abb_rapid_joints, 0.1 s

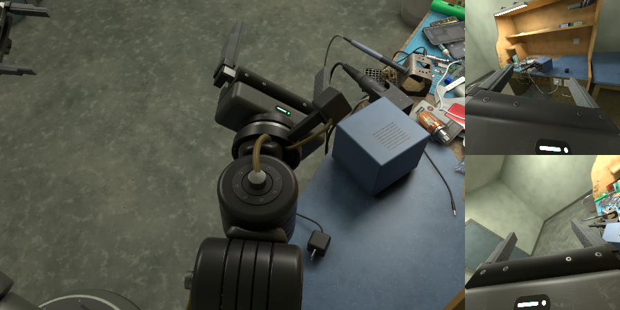R joints 7 58 44 127 -61 -2 -59, 496 -452 1280, 91 41 -3, 33 -78 -53, 110. L joints 27 40 -29 131 -36 -11 -138, 474 72 1114, 42 -90 -7, -85 -37 -38, 110. Torso joints 787. Camera 140 -656 1654, 45 38 -81, 55 -83 -9
T_ROB_R: MoveAbsJ [7.0,57.7,44.5,127.0,-61.1,-1.7,-58.9], vmax, fine, tool0;
T_ROB_R: g_MoveTo 110.0;
T_ROB_L: MoveAbsJ [27.0,39.6,-29.1,131.0,-36.4,-10.6,-138.2], vmax, fine, tool0;
T_ROB_L: g_MoveTo 110.0;
Set_torso [786.5];

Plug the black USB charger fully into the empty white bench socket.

T_ROB_R: MoveAbsJ [8.0,53.0,37.8,125.1,-54.9,-12.0,-50.1], vmax, fine, tool0;
T_ROB_L: MoveAbsJ [27.2,39.6,-29.1,131.0,-36.4,-10.6,-138.0], vmax, fine, tool0;
Set_torso [785.7];
